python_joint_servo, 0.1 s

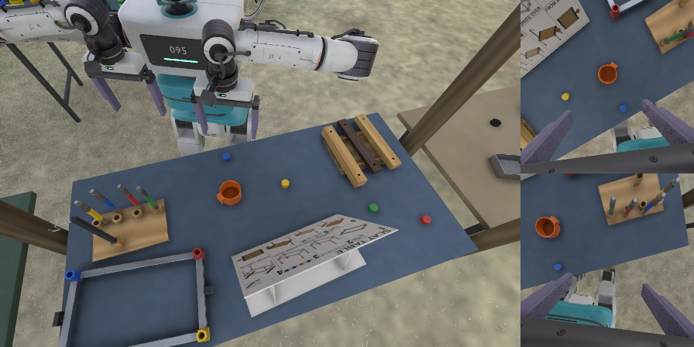R joints 115 34 -79 124 122 -98 94, 287 -103 324, 0 0 -100, 0 -100 0, 128. L joints 118 47 -87 122 119 -99 77, 331 170 317, 0 0 -100, 0 -100 0, 128. Torso joints 387. Base. Camera 769 295 854, -50 -4 -86, -11 99 3
right.servo_j([2.011, 0.594, -1.376, 2.157, 2.126, -1.717, 1.641])
right.gripper.move(0.128)
left.servo_j([2.058, 0.823, -1.522, 2.121, 2.072, -1.731, 1.348])
left.gripper.move(0.128)
torso.move(0.387)
base.move(0.000, 0.000, 0.000)

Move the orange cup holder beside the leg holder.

right.servo_j([2.011, 0.597, -1.375, 2.160, 2.125, -1.717, 1.642])
left.servo_j([2.059, 0.820, -1.522, 2.121, 2.073, -1.732, 1.350])
base.move(0.013, 0.001, 0.091)
